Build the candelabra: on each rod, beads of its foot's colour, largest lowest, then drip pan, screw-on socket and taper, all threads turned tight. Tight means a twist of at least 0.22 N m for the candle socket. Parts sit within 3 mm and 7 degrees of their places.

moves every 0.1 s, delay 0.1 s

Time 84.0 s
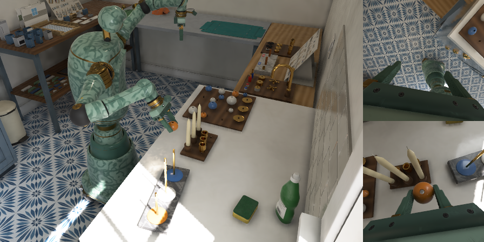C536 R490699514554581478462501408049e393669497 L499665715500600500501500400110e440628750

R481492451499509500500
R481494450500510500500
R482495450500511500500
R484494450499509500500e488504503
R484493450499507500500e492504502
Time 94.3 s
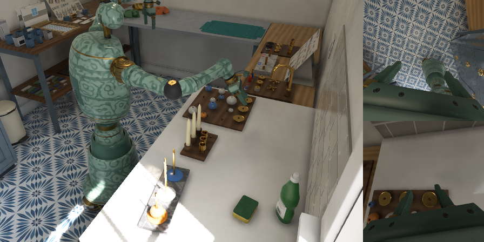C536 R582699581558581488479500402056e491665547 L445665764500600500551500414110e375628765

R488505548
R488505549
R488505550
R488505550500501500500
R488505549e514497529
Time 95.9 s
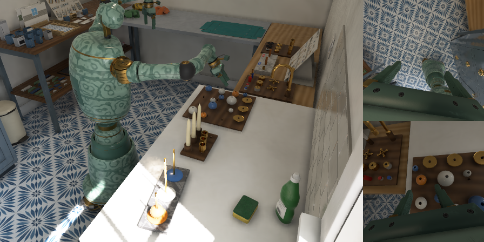C536 R569705639558581487478500402056e505658580 L445665764500600500551500414110e375628765

R504507499
R510514499
R516522500500500501500
R519527501
R518526500
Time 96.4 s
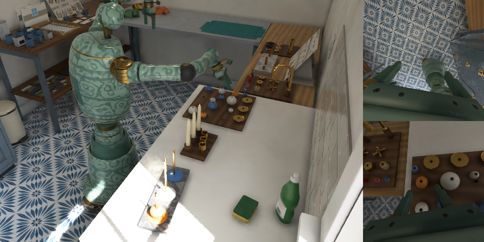C536 R575714639557581487478499403056e506663584 L445665764500600500551500414110e375628765

R515522498
R514519497
R512517497
R509513498
R506508498
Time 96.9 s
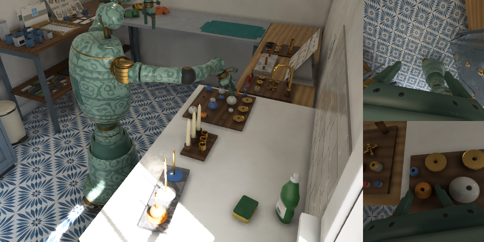C536 R583725638557581487478499403056e507670588 L445665764500600500551500414110e375628765

R502503499
R500501500
hold
R499499500501500500482
R499499500
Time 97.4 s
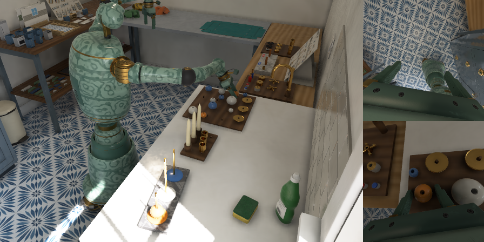C536 R583726638557581487478500402040e507670589 L445665764500600500551500414110e375628765

hold
hold
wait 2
R500489500
R500478498
R498469491
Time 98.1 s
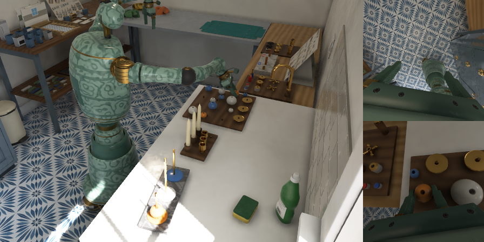C536 R583721638557581488478500402041e507668588 L445665764500600500551500414110e375628765

R496465482
R495470468
R493479457500499500500
R492484452
R492484452
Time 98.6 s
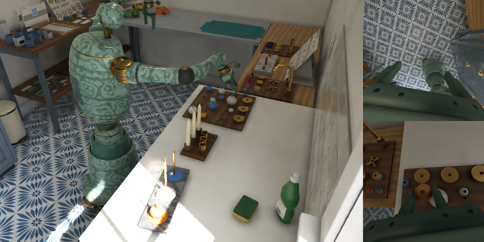C536 R580707619557581488479501402041e503661569 L445665764500600500551500414110e375628765

R491484452499499500500
R491484452
R492484451
R492484452500500500500
R492484452500499500500
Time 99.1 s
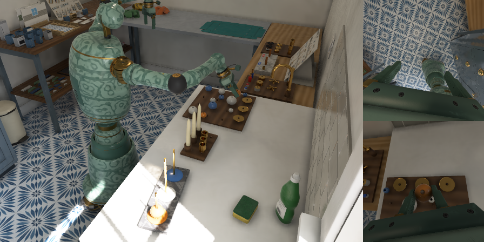C536 R576699593558581489480500402041e492660548 L445665764500600500551500414110e375628765

R492484453
R493485457
R493488463
R495490472500500500500
R497493482
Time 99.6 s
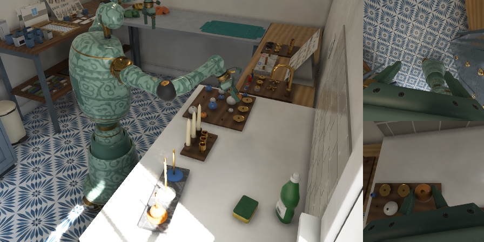C536 R573692571558581490481500402041e482662537 L445665764500600500551500414110e375628765

R498497491
hold
hold
R500499500
B500500499
B500500493
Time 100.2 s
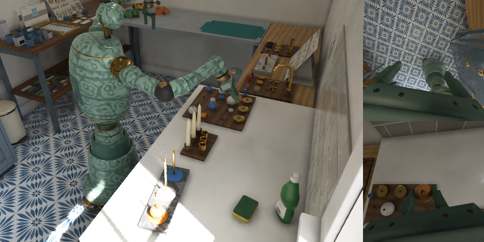C536 R572691569557581489481500402041e481662536 L445665764500600500551500414110e375628765

B500500480
B500500466
B500499453
B500499443
B500500435
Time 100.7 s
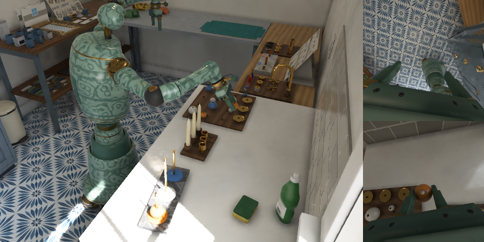C536 R561691542555581481467500405041e466662522 L462665753500600500539500408110e394628764

B500500429
B500499428
B500499428
B500499432
B500500438
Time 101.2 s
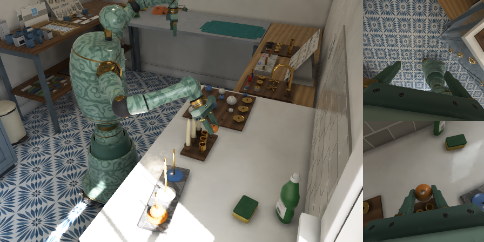C536 R530691497548581467443500418041e433662503 L491665727500600500512500401110e428628756

B500500448
B500500459
B500499473
B500499486
hold
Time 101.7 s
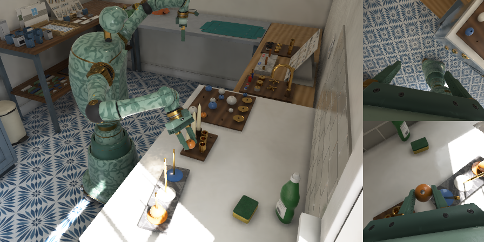C536 R509691478543581461433500426041e414662497 L503665711500600500499500400110e444628748

hold
R496491496 B500500500
R492482490
R487473484
R484467481
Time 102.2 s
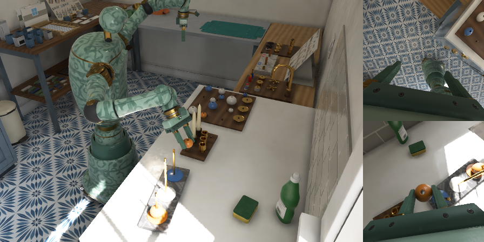C536 R506684474543581461433500426041e413661497 L503665711500600500499500400110e444628748

R482461479
R481459477500499500500
R481460476
R480461475499500500500
R477467472
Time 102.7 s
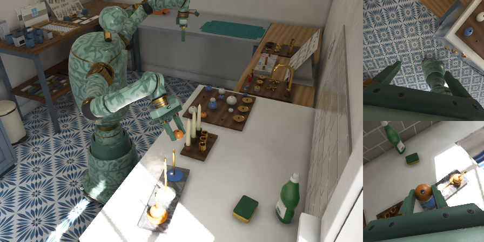C536 R496663461544581462434501425041e412658497 L503665711500600500499500400110e444628748

R473477468
R471496465
R472514465499499500500
R475528469
R477535473
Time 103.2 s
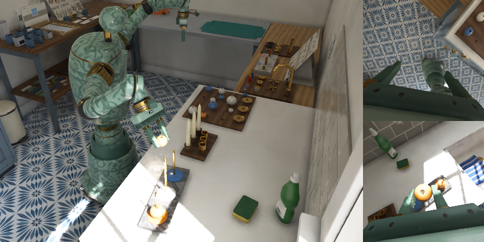C536 R482664443545581462434500424041e406660496 L503665711500600500499500400110e444628748

R479538476
R480538477
R481536478500500500500
R483532481e489511500 Le500500500
R488523486500499500500
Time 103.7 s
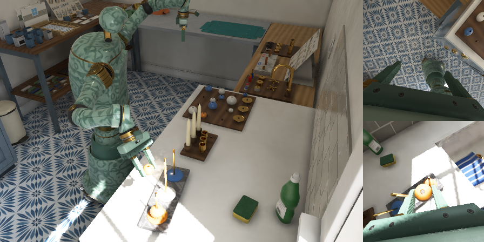C536 R471684430544581461434500425041e396667496 L503665711500600500499500400110e444628748

R492515491
R495508496
hold
hold
hold
hold
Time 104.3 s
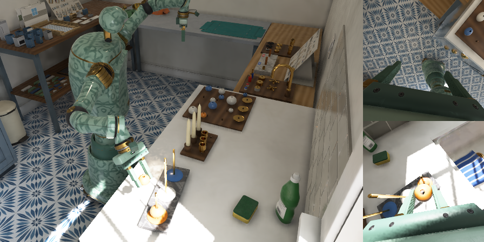C536 R469689428545581462435500424041e395669496 L503665711500600500499500400110e444628748

R506499494
R514499488
R519499485
R520499484
R515499488
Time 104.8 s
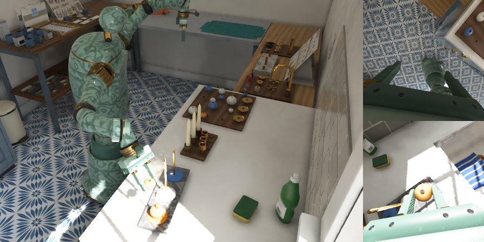C536 R477689422545581462435500424041e406663496 L503665711500600500499500400110e444628748

R509501493
R503503496
R501504498
R500506500
R499505500
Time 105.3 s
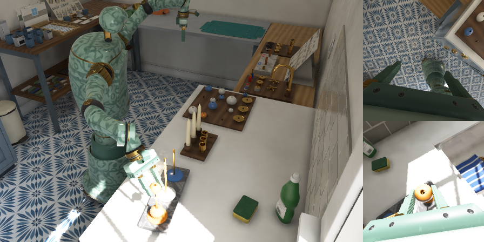C536 R480691420545581462435500424041e411661497 L503665711500600500499500400110e444628748

R499503500
hold
hold
R499506500
R499515500
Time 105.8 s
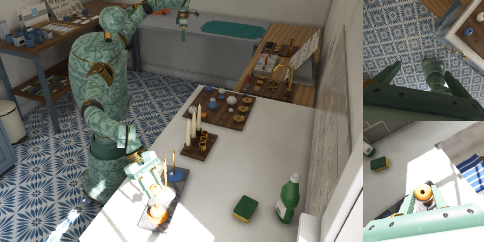C536 R480693420545581462435500424041e410662497 L503665711500600500499500400110e444628748

R499524500
R499528500
R498528501
R498524501
R498516500
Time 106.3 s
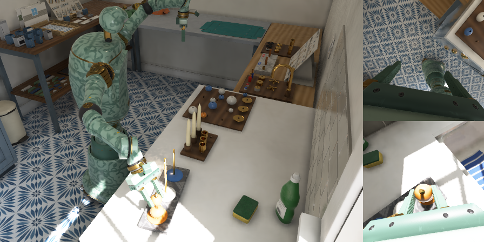C536 R480707420545581462435500424041e408665496 L503665711500600500499500400110e444628748

R498509500500500500514
R498504501
R499501501
hold
hold
hold
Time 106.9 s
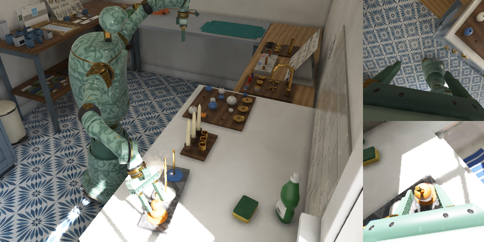C536 R479710420545581462435500424055e407666496 L503665711500600500499500400110e444628748

R492493505
R484486511
R479480520
R480478530501499500493e460511502
R492485541500496500500e466511504
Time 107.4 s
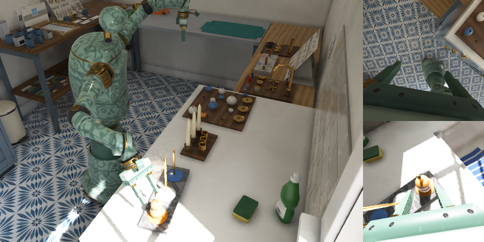C536 R472702428545581462435500424048e392669496 L503665711500600500499500400110e444628748

R507494549500492500500e477509504 Le500499500
R515499553501491501500e485505503
R517501554501491500500e490503502
R517502555501491500500e493503502
R518502555501491500500e497502501
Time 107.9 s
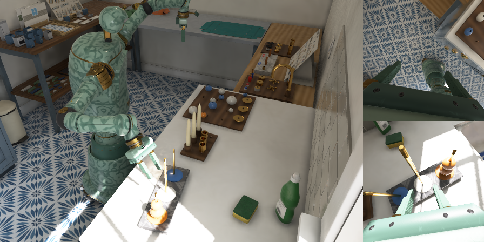C536 R478701456550581468447500415048e383672498 L503665711500600500499500400110e444628748

R517502554501491500500e501501500
R517502555501491500500
R517502555501492500500
R517502555501492501500
R517501555501491501500
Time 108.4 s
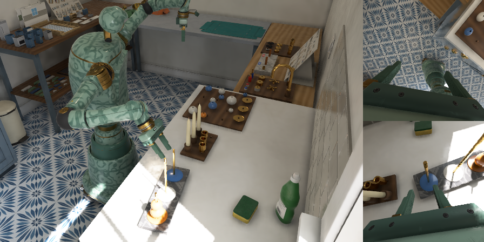C536 R487702485554581476460499408048e385671497 L503665711500600500499500400110e444628748

R518501554501491500500
R517502554501491500500
R516501554501491500500
R516501554500492500500
R516501554500492500500
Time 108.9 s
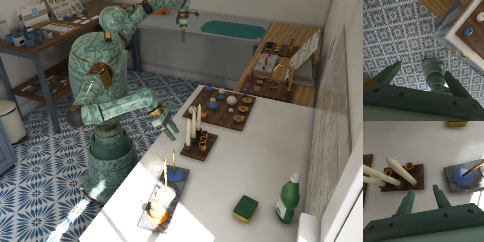C536 R496703515557581485475499403048e398667496 L503665711500600500499500400110e444628748

R516501553501492500500
R516501553501492500500
R516501553500492500500e540490505
R516501554501491500500e542487508
R516501553501491500500
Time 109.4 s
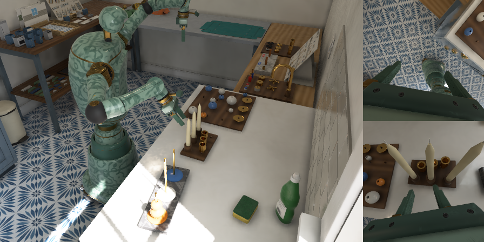C536 R505703545558581494491500400048e419661498 L503665711500600500499500400110e444627748

R515501552500492500500
R516500553500492499500
R515501552501492500500
R514501548501492500500e538491524
R512500542500493500500e532494522
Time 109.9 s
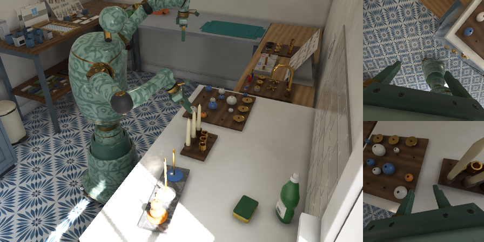C536 R514704573558581503505500400048e443657509 L503665711500600500499500400110e444628748

R509499532500495499500e524498518
R506500521501497499500e515497513
R503499510e506499505
R500499502500499500500
R499500499
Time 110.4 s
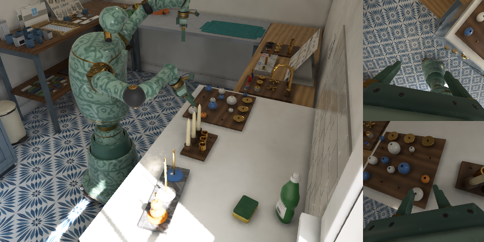C536 R517704583558581506511500401048e451656515 L503665711500600500499500400110e444628748

hold
R500501500
R504507500
R510514499
R516522499
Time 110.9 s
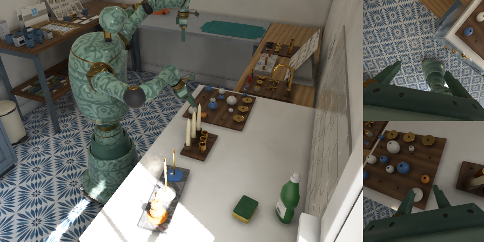C536 R519708583558581506511500401048e452658516 L503665711500600500499500400110e444628748

R519528499
R518527499
R516523500
R514520501
R513518501
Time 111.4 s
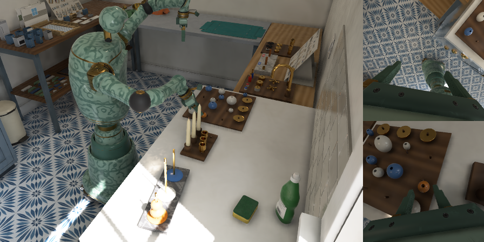C536 R529721583558581506511500401048e456665520 L503665711500600500499500400110e444628748

R510513501
R506508500
R502504500
hold
hold
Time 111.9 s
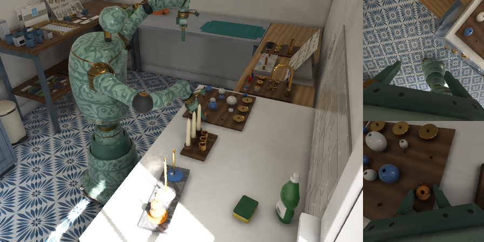C536 R532726583558581506511500401048e458668522 L503665711500600500499500400110e444628748

R499499500500500500482
hold
R500499500
hold
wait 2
R499489500
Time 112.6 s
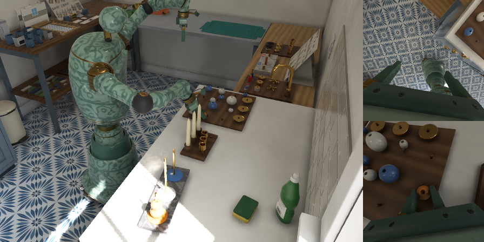C536 R532726583558581506511500401033e458668522 L503665711500600500499500400110e444628748

R498478499e498486498
R494470491500502500500
R488467481500503500500
R481476468500505500500
R475487459500507500500
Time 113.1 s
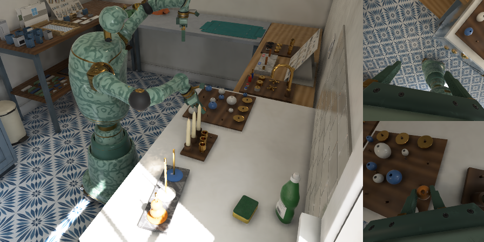C536 R528713577559581505508500400033e451660515 L503665711500600500499500400110e444628748

R472491455500507500500
R472492454500507500500
R472492455500507500500
R472492455500508501500
R472492454500508501500
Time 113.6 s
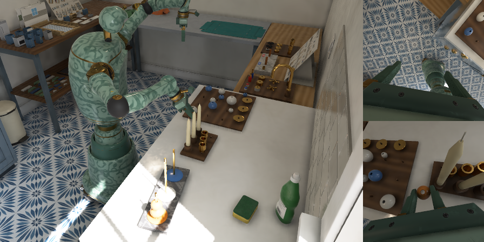C536 R514708553559581497494500400033e428662501 L503665711500600500499500400110e444628748

R472492454499507500500
R472493454499507500500
R472493454500508500500
R473492454500508500500
R474492453499507501500e459511500
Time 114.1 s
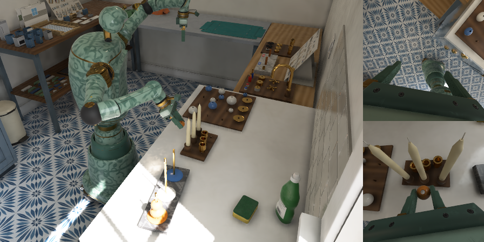C536 R499704528558581489480501402033e402666496 L503665711500600500499500400110e444628748

R476492452499507501500e464511502
R479492451500508500500e467510503
R481491450500508500500e473508504
R483492450499508500500e480506504
R486492449499508500500e486504504
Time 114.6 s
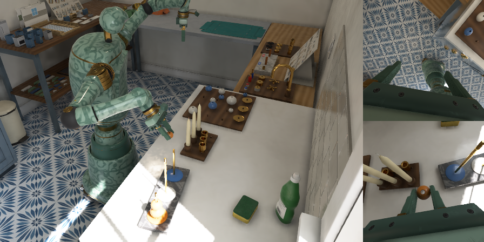C536 R487700501556581481467500406033e385671497 L503665711500600500499500400110e444628748

R488492448500507500500e491503503
R490491449500507500500e496502501
R490492448499508500500
R491492448499508500500
R491491448499508500500
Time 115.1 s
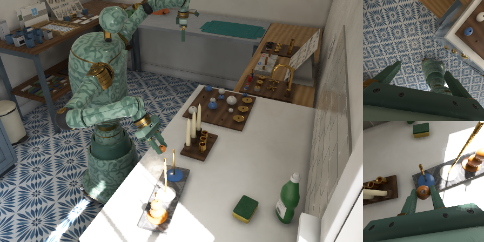C536 R481695472552581474454501411033e383671498 L503665711500600500499500400110e444628748

R491491448499507500500
R491491448499507500500e513497496
R491491448499508500500e516497497
R491492449499508500500e519494497
R492492453499507500500
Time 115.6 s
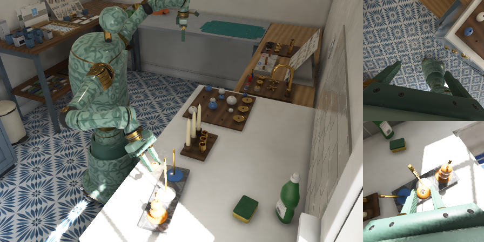C536 R476691443548581467443501418033e390669496 L503665711500600500499500400110e444628748

R493492458499506500500
R495494468499505500500
R497496479499504500500
R499497490
R500498497
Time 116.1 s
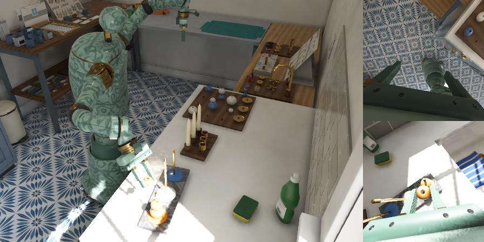C536 R472689426545581463435501424033e399665496 L503665711500600500499500400110e444628748

hold
hold
hold
R506501495
R512502490
R514502488
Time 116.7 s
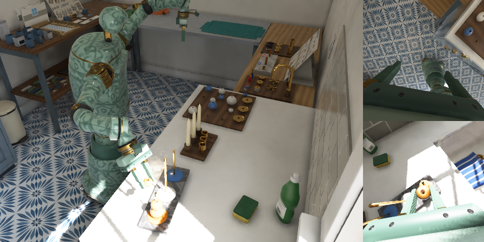C536 R474689424545581462435500424033e403664496 L503665711500600500499500400110e444628748

R513502489
R509502493499500500500
R504503496
R501504498
R500505499
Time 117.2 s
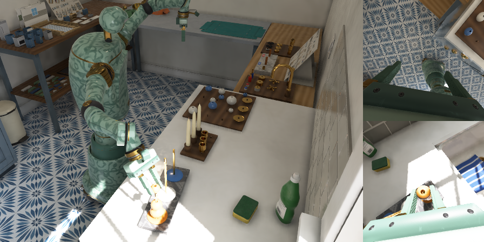C536 R480691420545581462436500424033e411662497 L503665711500600500499500400110e444628748

R499505500
R500504500
R500502500
hold
hold
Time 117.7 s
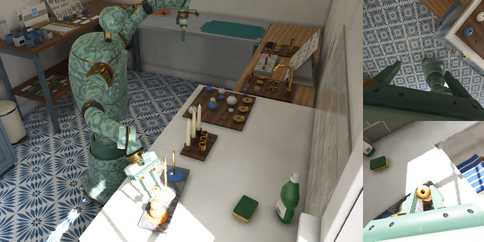C536 R480693420545581462435500424033e411663497 L503665711500600500499500400110e444628748

hold
R499506501
R499513501
R499517500
R499518500
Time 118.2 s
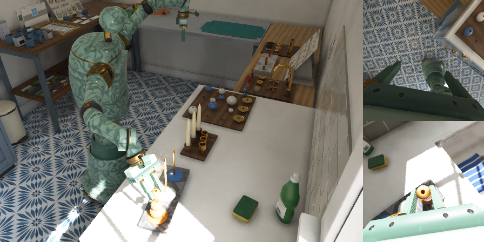C536 R480698420545581462435500424033e409664496 L503665711500600500499500400110e444628748

R499514500
R500508500500500500514
hold
hold
R499500501
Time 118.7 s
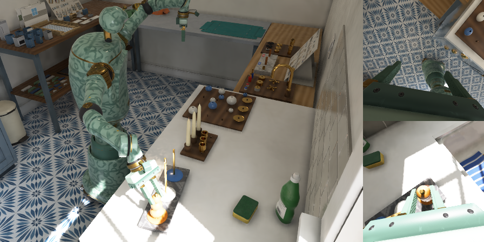C536 R480702420545581462435500424033e409665496 L503665711500600500499500400110e444628748

hold
hold
hold
hold
R492493504
R483487509
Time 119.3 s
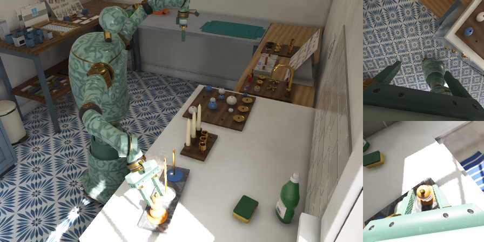C536 R479702420545581462436500424047e406665496 L503665711500600500499500400110e444628748

R475480515
R472475521500500500527
R482475531500498500500e466507502
R496478540501497499500e476508502
R512483544501496499500
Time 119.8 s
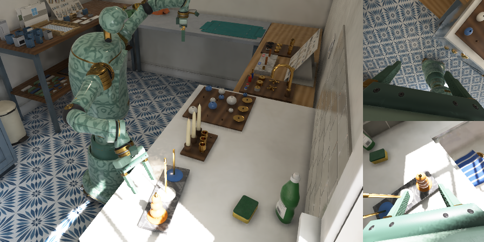C536 R469691432546580462437499423074e388668497 L503665711500600500499500400110e444628748

R523489545500495500500
R528492545500495500500
R529491545500495499500
R529492545500495499500
R528492544500495500500
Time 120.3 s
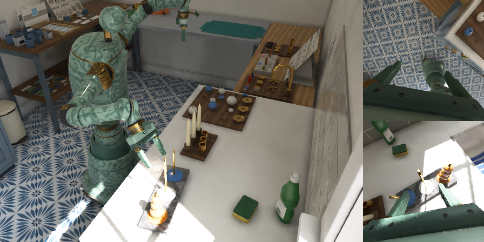C536 R481685456550579465443499418074e390666496 L503665711500600500499500400110e444628748

R528491544500496500500
R528492545500496499500
R528492544500495499500
R528491544501495499500
R528491544500495499500
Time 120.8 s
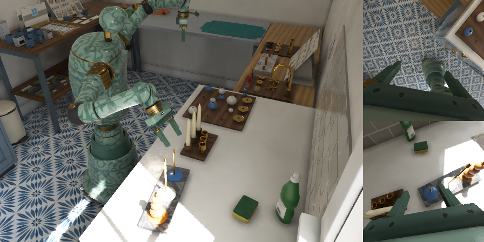C536 R497680481553579469450499413074e401664496 L503665711500600500499500400110e444628748

R528491544500495499500
R528491544500496499500
R527491543500496499500e532491506 Le500500500
R527491544500495499500
R527491543500495499500
